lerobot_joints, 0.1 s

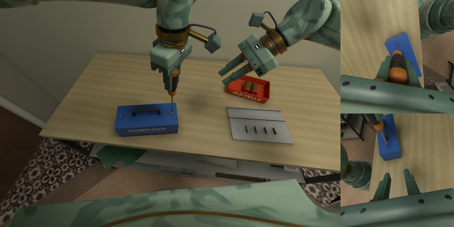R joints 93 67 -83 108 -81 79 -77, 455 -212 228, 0 66 -76, 100 0 0, 30. L joints 119 6 -101 92 -99 98 -75, 424 -36 247, 0 1 -100, -79 61 1, 29. Torso joints 320. Base. Camera 143 -6 522, 54 -5 -84, -9 -100 0
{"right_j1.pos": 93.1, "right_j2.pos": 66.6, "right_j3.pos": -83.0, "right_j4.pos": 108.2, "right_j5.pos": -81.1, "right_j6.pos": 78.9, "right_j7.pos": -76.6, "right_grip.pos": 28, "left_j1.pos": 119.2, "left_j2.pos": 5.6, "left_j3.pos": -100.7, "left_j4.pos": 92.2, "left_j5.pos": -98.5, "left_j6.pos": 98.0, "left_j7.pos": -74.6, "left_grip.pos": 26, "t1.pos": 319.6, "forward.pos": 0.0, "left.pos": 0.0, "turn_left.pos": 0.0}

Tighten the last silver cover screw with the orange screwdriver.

{"right_j1.pos": 93.1, "right_j2.pos": 66.6, "right_j3.pos": -83.0, "right_j4.pos": 108.2, "right_j5.pos": -81.1, "right_j6.pos": 78.9, "right_j7.pos": -76.7, "right_grip.pos": 28, "left_j1.pos": 118.5, "left_j2.pos": 6.0, "left_j3.pos": -99.7, "left_j4.pos": 93.2, "left_j5.pos": -99.9, "left_j6.pos": 98.7, "left_j7.pos": -45.8, "left_grip.pos": 0, "t1.pos": 319.7, "forward.pos": 0.0, "left.pos": 0.0, "turn_left.pos": 0.0}
